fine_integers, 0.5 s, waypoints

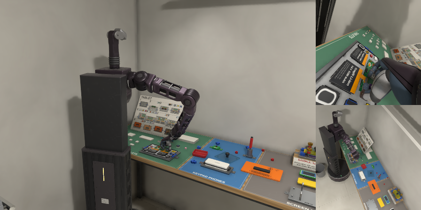R 166 -294 11, 2 3 -100, 46 89 3, 10, tips 15 23 91, 15 52 92, 5 37 53, -9 35 47, -18 35 43. Base. Camera -1352 -612 754, 94 23 -27, 24 -97 1
16605,-29405,1102,7381,30455,512,965,1459,2253,9081,1502,5212,9180,549,3743,5313,-852,3519,4732,-1819,3479,4302,0,0,0

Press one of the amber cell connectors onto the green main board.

16600,-29396,1351,7348,30473,444,856,1475,2394,9082,1502,5412,9180,549,3689,5987,-849,3346,5295,-1825,3275,4847,-5,-8,0
